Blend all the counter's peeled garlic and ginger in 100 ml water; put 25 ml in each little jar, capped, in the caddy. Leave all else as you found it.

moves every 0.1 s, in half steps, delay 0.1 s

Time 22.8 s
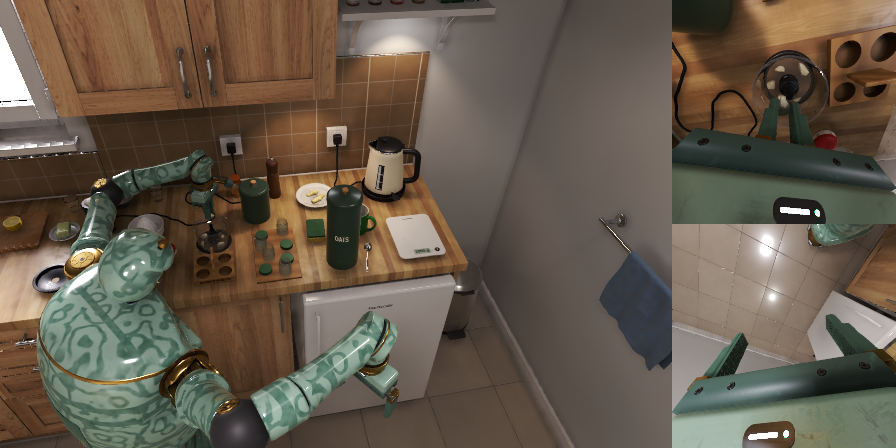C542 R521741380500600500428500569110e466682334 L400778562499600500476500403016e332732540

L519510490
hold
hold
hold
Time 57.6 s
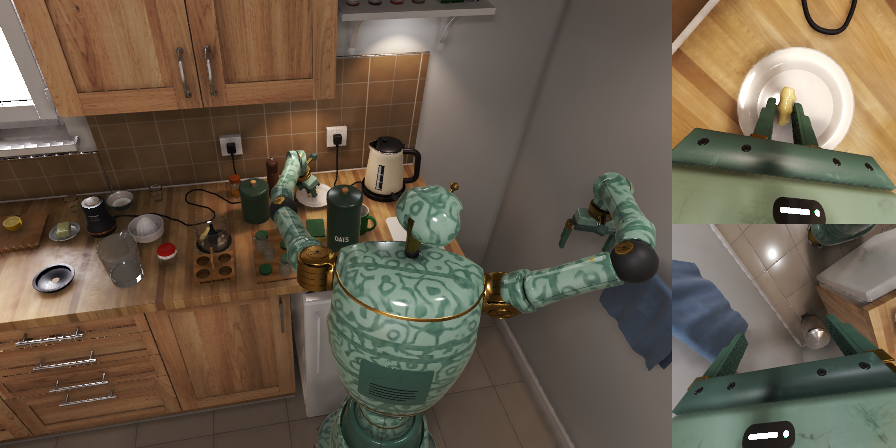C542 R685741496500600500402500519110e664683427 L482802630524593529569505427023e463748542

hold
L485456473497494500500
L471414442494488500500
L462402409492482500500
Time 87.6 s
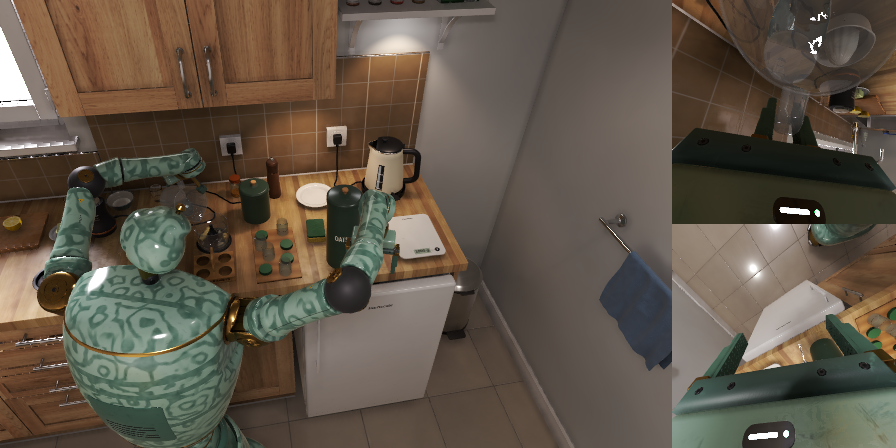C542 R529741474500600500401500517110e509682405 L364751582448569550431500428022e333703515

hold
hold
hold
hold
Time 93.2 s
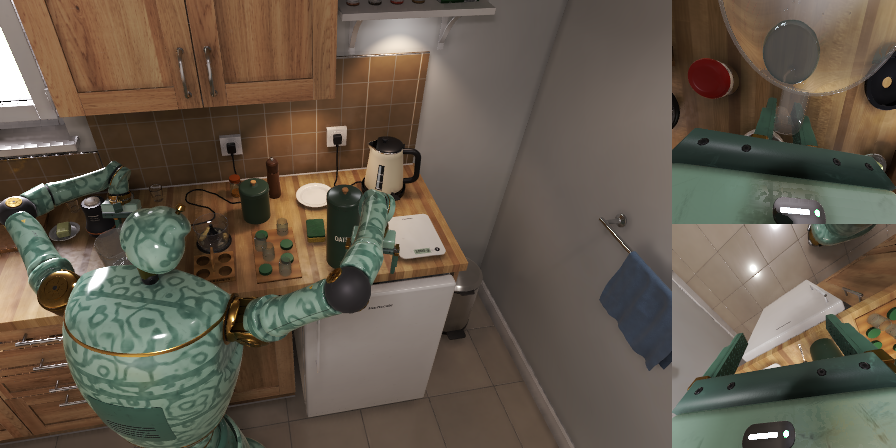C542 R529741474500600500401500517110e509683405 L332783537501594466400500496022e285721501

L499522499
L500506497
hold
hold
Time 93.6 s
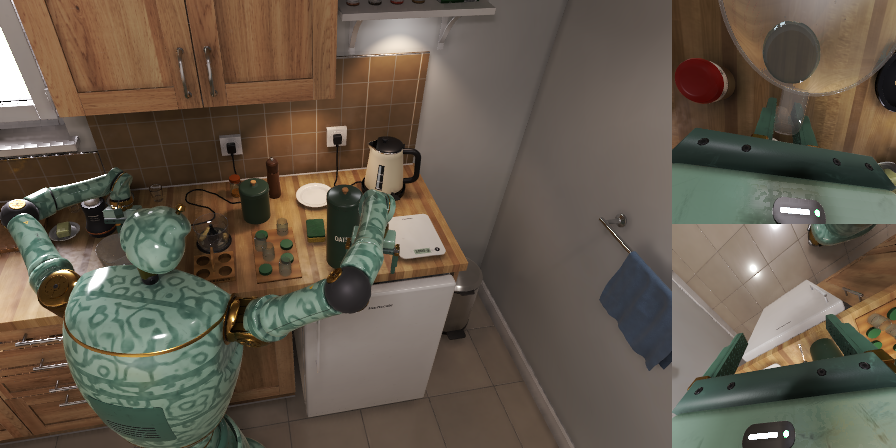C542 R529741474500600500401500517110e509682405 L332786537501594466400500496022e285722502

hold
hold
hold
hold
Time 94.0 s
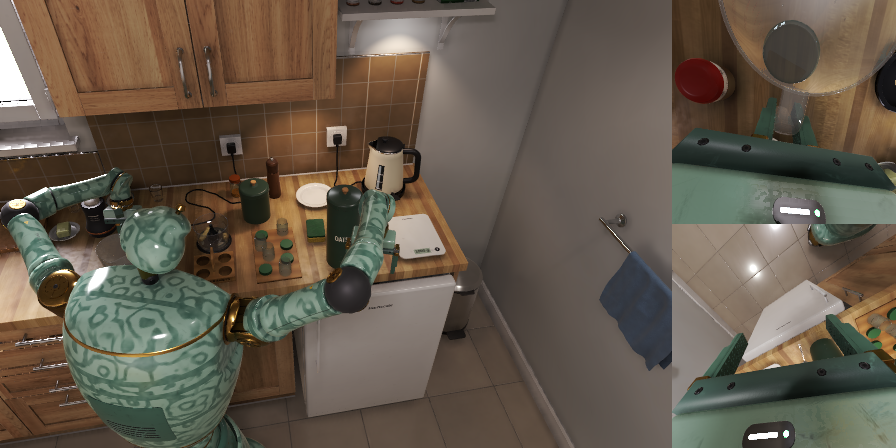C542 R529741474500600500401500517110e509682405 L332786537501594466400500496022e285722502

hold
L501462499501498501500
L503424497504494504500
L513406490510488510500
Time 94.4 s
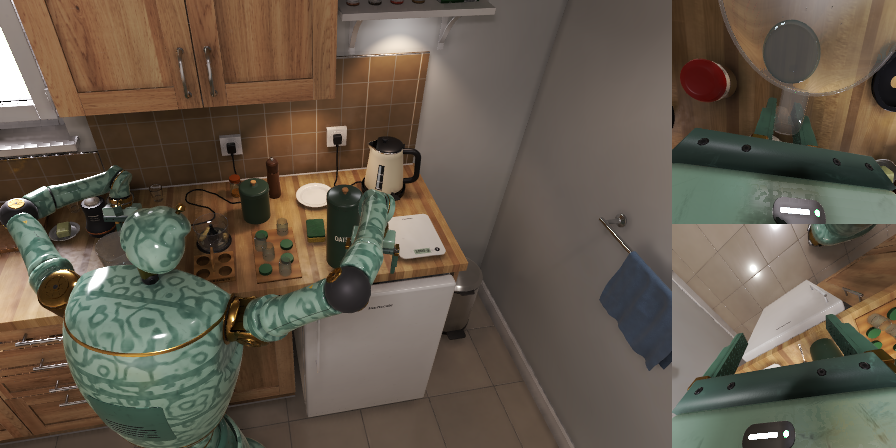C542 R529741474500600500401500517110e509683405 L332779537501595468400499494022e285719501

L526412483515484516500
L533416479518482516500
L534416481518480516500
L533414479518480516500
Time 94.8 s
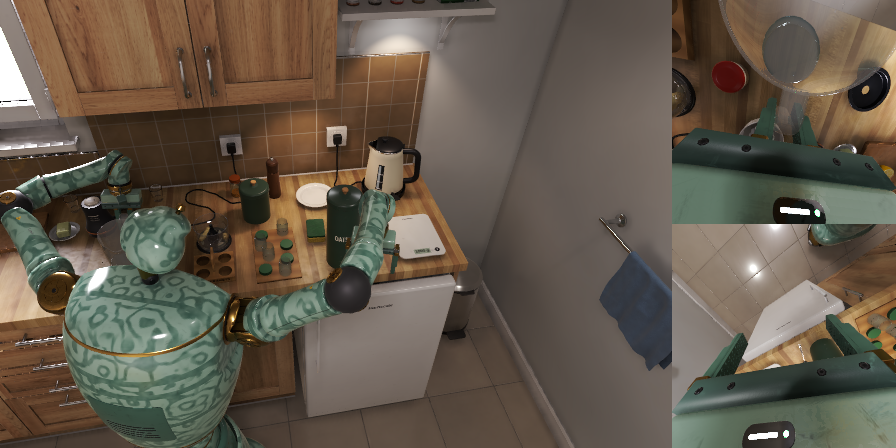C542 R529741474500600500401500517110e509682405 L338761534493598480403489481022e287710499

L534416481520480514500
L538418485521482513500
L543420492521482513500
L549428508521482513500
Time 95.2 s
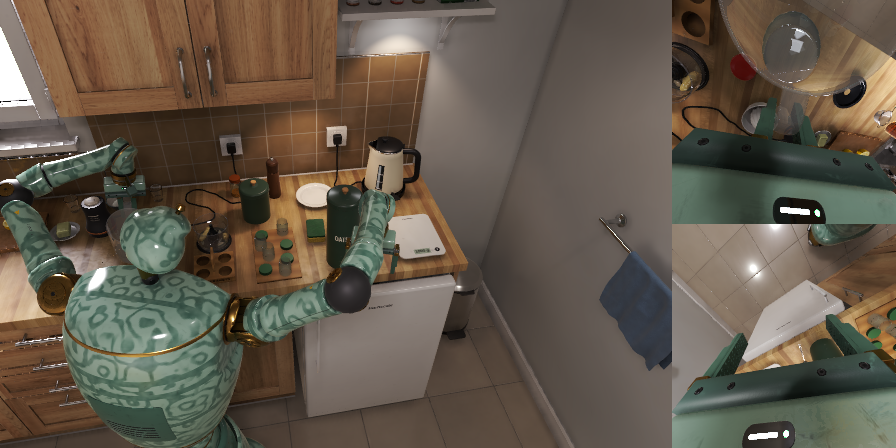C542 R529741474500600500401500517110e509682405 L346744532484599494408483465022e294699498

L555440528521482513500
L553466552522484512500
L547488572524484510500
L537510584525484509500
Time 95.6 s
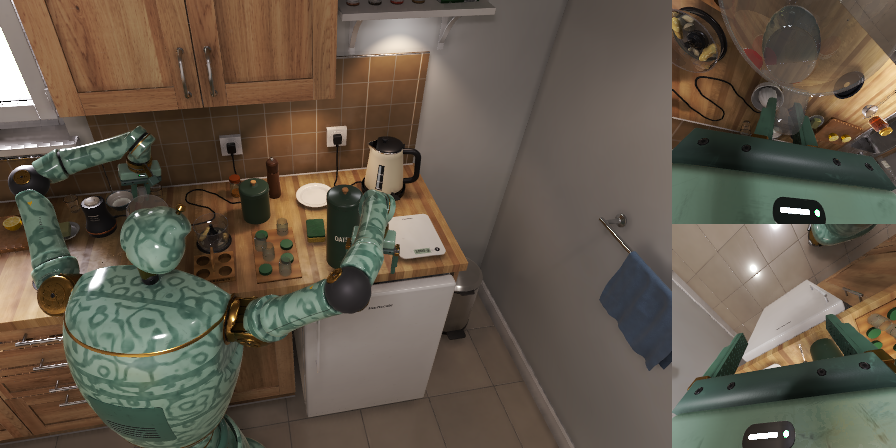C542 R529741474500600500401500517110e509682405 L357736542475597508415482451022e308692502

L525522590525484509500
L515530591525486509500
L507532591525486509500
L503534592528486509500
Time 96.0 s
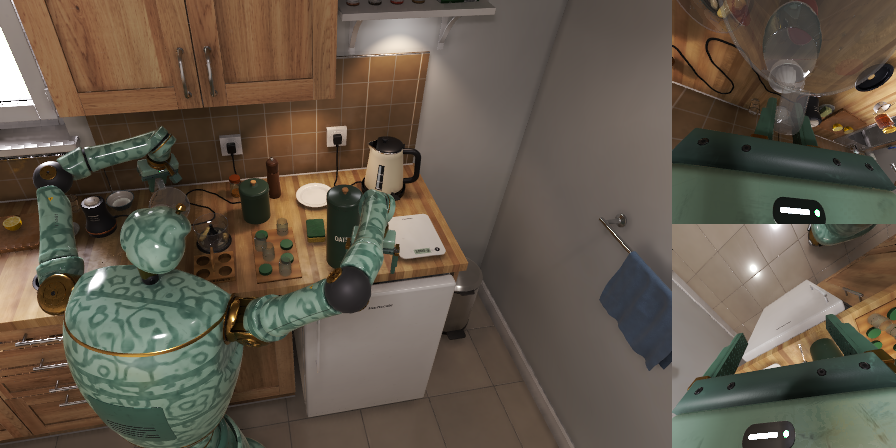C542 R529741474500600500401500517110e509682405 L361742561467592523422487438022e319695508

L500536589528488509500
L499536585527490508500
L499534579525490506500
L499528565521492505500
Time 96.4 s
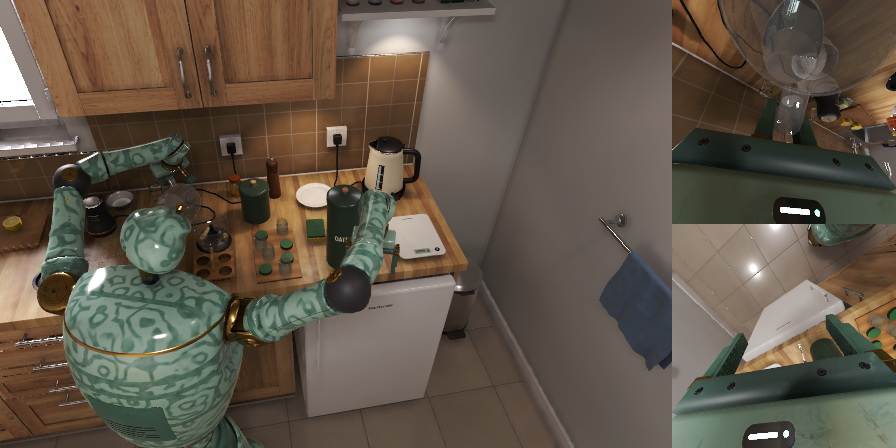C542 R529741474500600500401500517110e509682405 L361749578459583537429496430022e327701513

L498520547515496505500
L501512521513498507500
L504508501511500509500
L506502492511500509500
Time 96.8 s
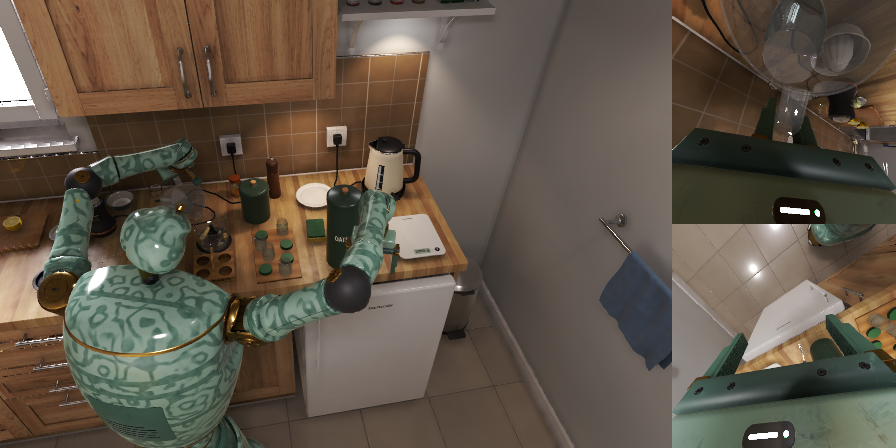C542 R529741474500600500401500517110e509682405 L361753584454577544431500428022e330704515

L507500490508500509500
L509494489508500509500
L510486487510500510500
L510482487510500510500
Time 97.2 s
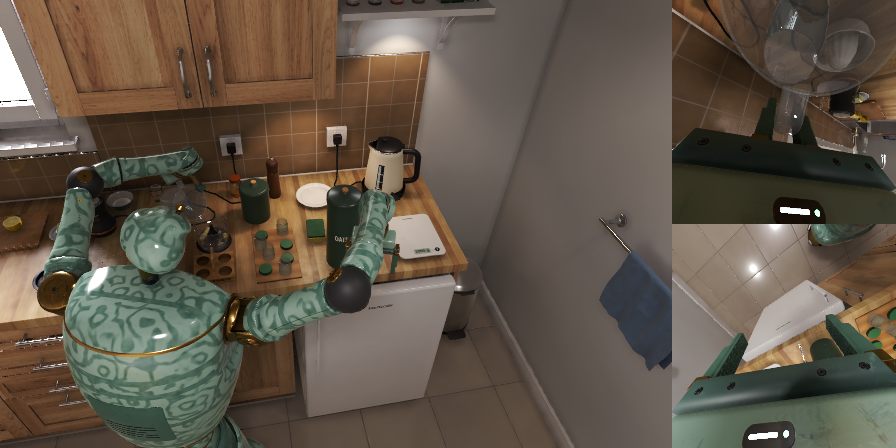C542 R529741474500600500401500517110e509682405 L363752582449570550430500428022e332703515

L510480487510500510500
L509484489510500510500
L509486489508500509500
L507486490507500507500
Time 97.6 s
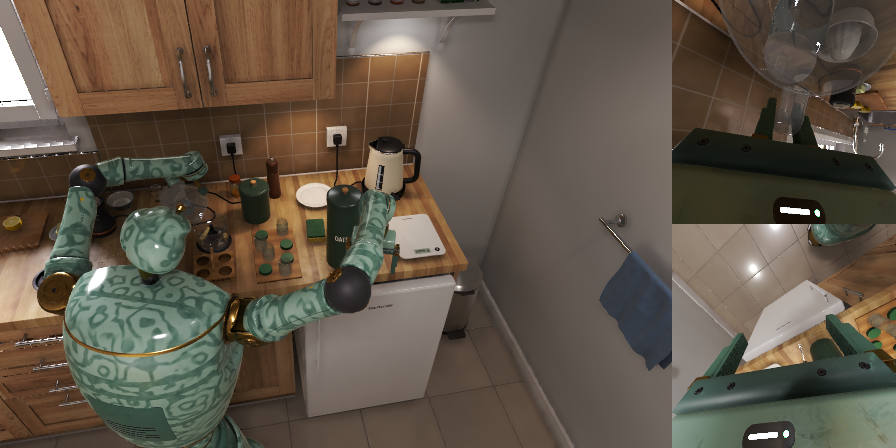C542 R529741474500600500401500517110e509682405 L365749580444563554430500428022e335700513

L507488490506498506500
L506490492506500506500
L506492494504500504500
L504492496504500504500
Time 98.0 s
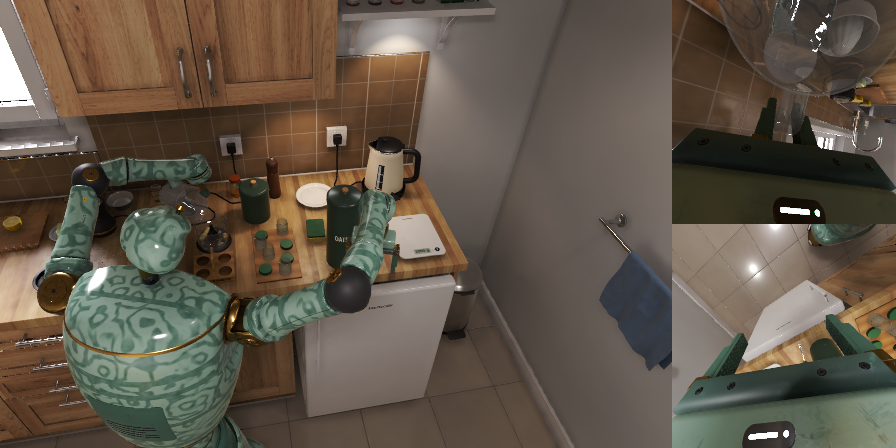C542 R529741474500600500401500517110e509682405 L367747579442559556430500428022e338698513

L503492494504500504500
hold
hold
hold
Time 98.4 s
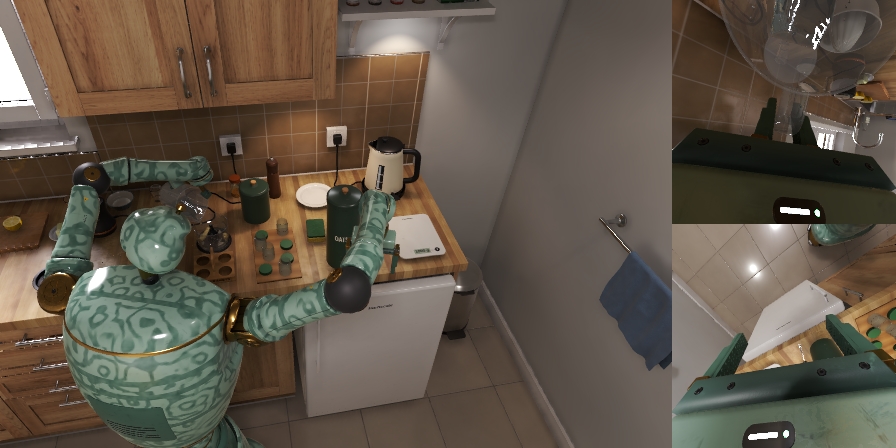C542 R529741474500600500401500517110e509682405 L367746578441556557430500428022e338698512

hold
hold
hold
hold
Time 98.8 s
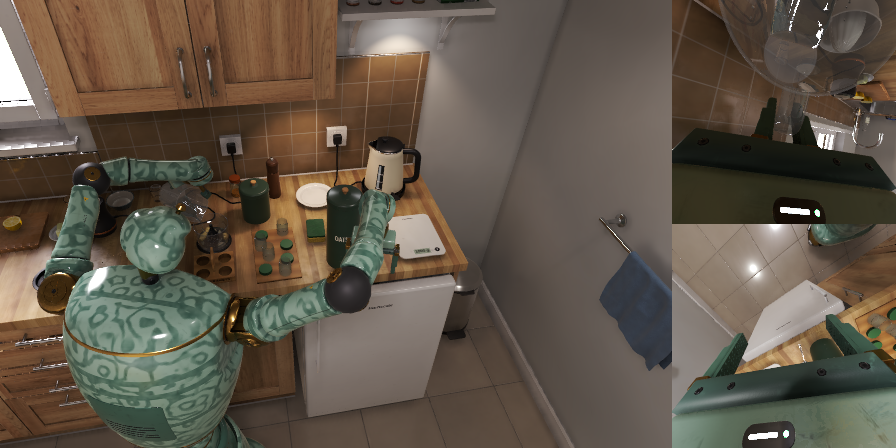C542 R529741474500600500401500517110e509682405 L367746578441557557430500428022e338698512

hold
hold
hold
hold
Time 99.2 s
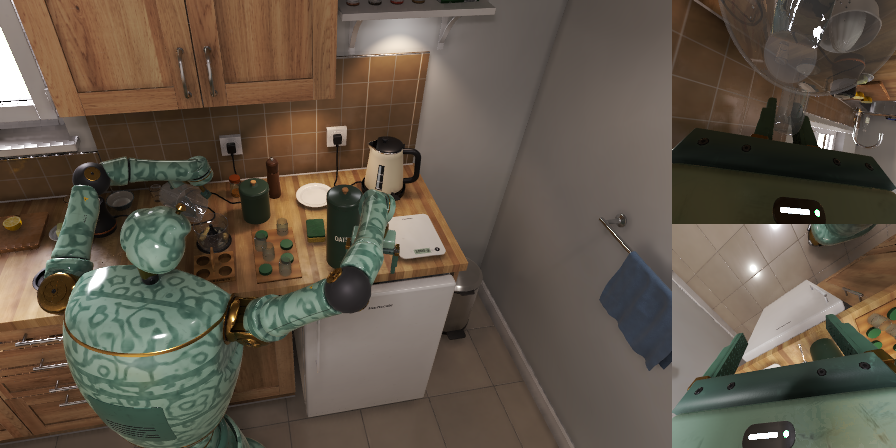C542 R529741474500600500401500517110e509682405 L367746578441557557430500428022e338698512

hold
hold
hold
L496504504496500496500
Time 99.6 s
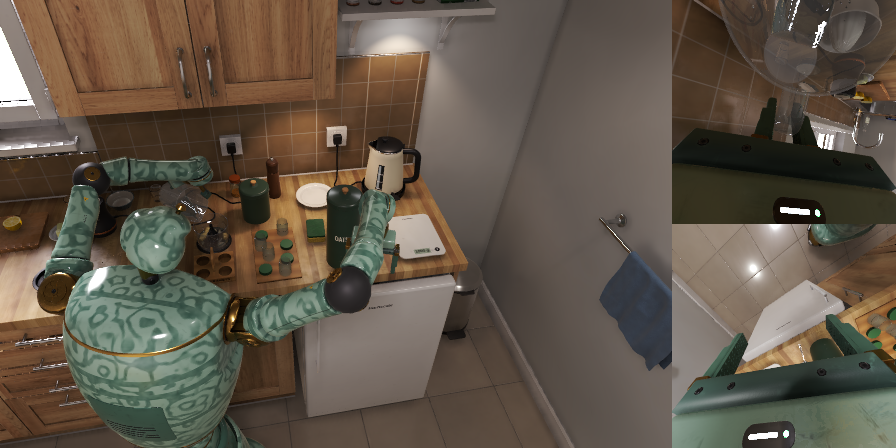C542 R529741474500600500401500517110e509682405 L367746578441557557430500428022e338698512

L491510508492500491500
L483518514486500486500
L480522517485500484500
L486516511489500488500
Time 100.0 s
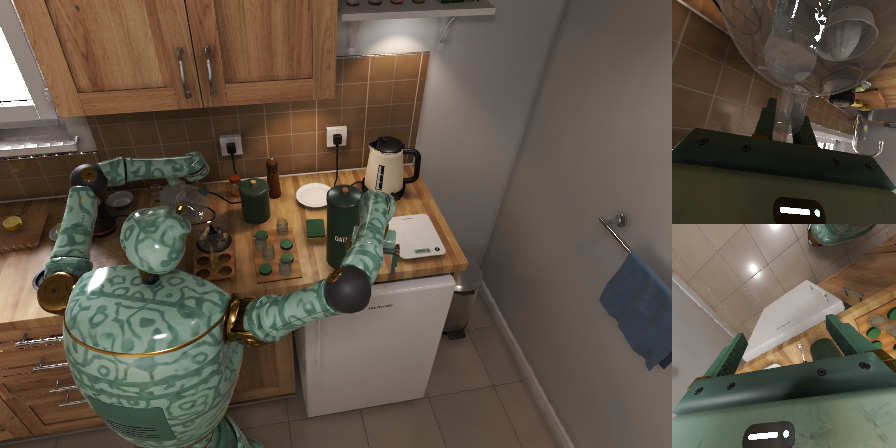C542 R529741474500600500401500517110e509683405 L364750581446567551431500428022e334701514

hold
hold
hold
hold
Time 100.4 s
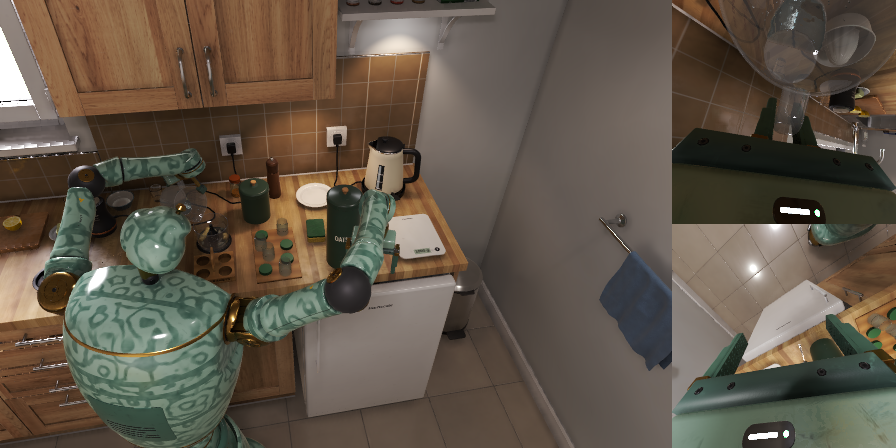C542 R529741474500600500401500517110e509683405 L364751582448569550430500428022e333702514

hold
hold
hold
hold
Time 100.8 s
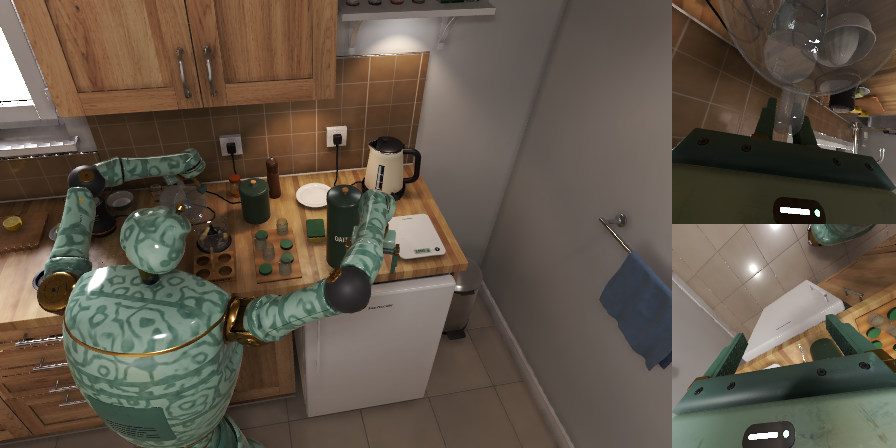C542 R529741474500600500401500517110e509683405 L364751582448569550430500428022e333702514

hold
hold
hold
hold
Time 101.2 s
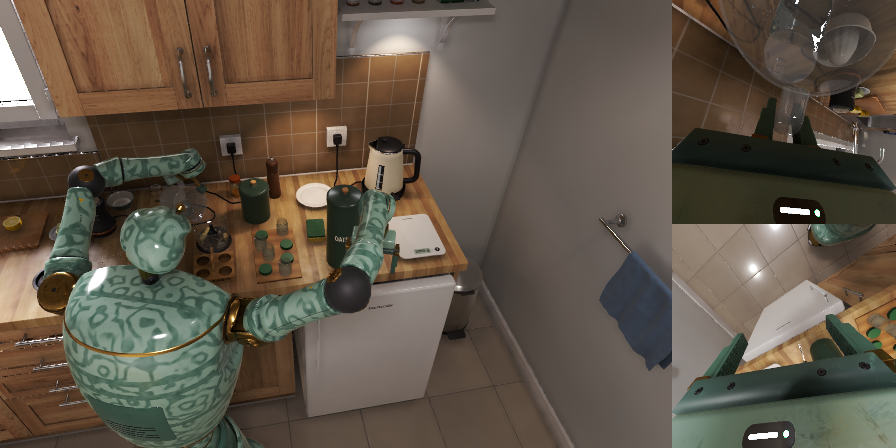C542 R529741474500600500401500517110e509682405 L364751582448569550430500428022e333702514

hold
hold
hold
hold
